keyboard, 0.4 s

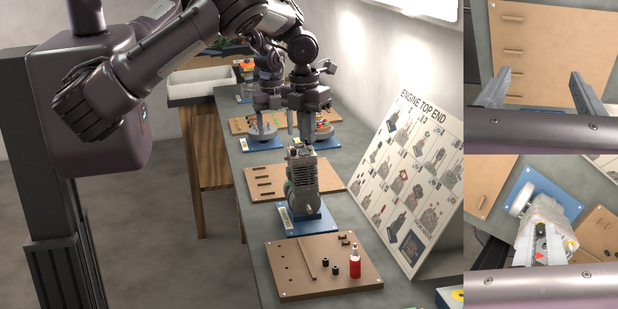R 131 440 1150, 0 100 0, 70 0 -72, 11. L 70 501 1372, 0 100 0, 100 0 9, 69. Base. Camera 630, -4 38 93, 99 11 0

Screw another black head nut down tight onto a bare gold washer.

R> e46 x11
